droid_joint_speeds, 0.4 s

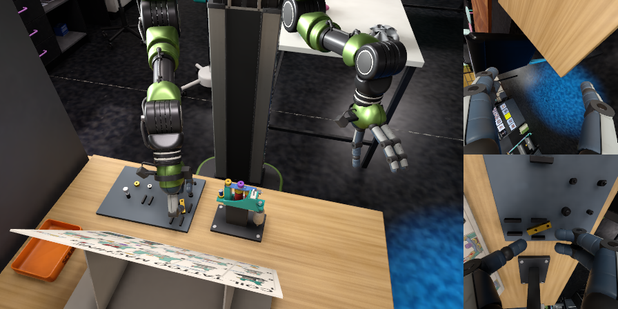R joints -20 7 77 -2 -46 -164, 530 -42 889, -7 13 -99, -99 -13 6, 39, tips 0 -28 129, 12 27 130, -12 27 131. L joints 29 -16 118 0 -97 0, 413 404 1009, 61 33 -72, -63 -34 -69, 126, tips 0 75 145, 12 -74 147, -12 -74 147. Torso joints 816. Base. Camera 952 165 1533, -68 -13 -72, -20 98 1

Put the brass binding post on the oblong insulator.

[-0.01, 0.00, 0.00, -0.01, 0.00, 0.01, 0.70, 0.000, 0.000, 0.000, 0.000, 0.000, 0.000, 0.000, 0.000, 0.000, 0.00, 0.00, 0.00, 0.00, 0.00, 0.00, 0.00, 0.000, 0.000, 0.000, 0.000, 0.000, 0.000, 0.000, 0.000, 0.000, 0.000, 0.000, 0.000, 0.000]
